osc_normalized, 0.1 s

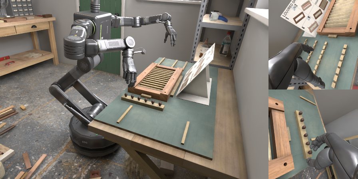R 401 -380 880, -14 -9 -99, 60 -80 -1, 30, tips 15 24 125, 23 69 126, 6 69 126, -10 40 66, -22 39 60. L 547 339 963, 0 0 -100, -66 75 0, 96, tips 15 12 123, 24 -106 124, 6 -106 125, -10 -40 66, -22 -39 60. Base. Camera 642 -1271 1333, -20 86 -47, 97 26 5

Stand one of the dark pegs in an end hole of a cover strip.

[-0.007, -0.032, -0.050, 0.002, 0.005, -0.024, 0.37, 0.000, 0.000, 0.000, 0.000, 0.000, 0.000, 0.000, 0.000, 0.000, 0.000, 0.000, 0.000, 0.000, 0.000, 0.000, 0.000, 0.000, 0.000, 0.000, 0.000, 0.000, -1.00, 0.000, 0.000, 0.000, 0.000, 0.000, 0.000, 0.000, 0.000, 0.000, 0.000, 0.000, 0.000, 0.000, 0.000, 0.000, 0.000, 0.000, 0.000]
